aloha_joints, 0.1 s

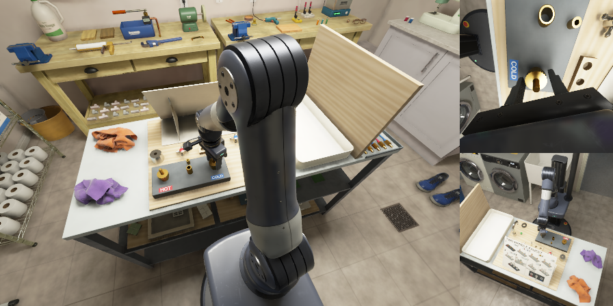R joints -9 31 102 0 48 -104, 444 64 76, 0 0 -100, 92 39 0, 49. Torso joints 523. Base. Head -17 52. Camera 13 131 682, 59 -18 -79, -30 -96 0
[-0.161, 0.534, 1.772, 0.003, 0.834, -1.815, 0.45, 0.523, 0.000, 0.000, 0.000, -0.300, 0.902]

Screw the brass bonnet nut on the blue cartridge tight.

[-0.161, 0.534, 1.769, 0.003, 0.837, -2.025, 0.34, 0.523, 0.000, 0.000, 0.001, -0.300, 0.902]
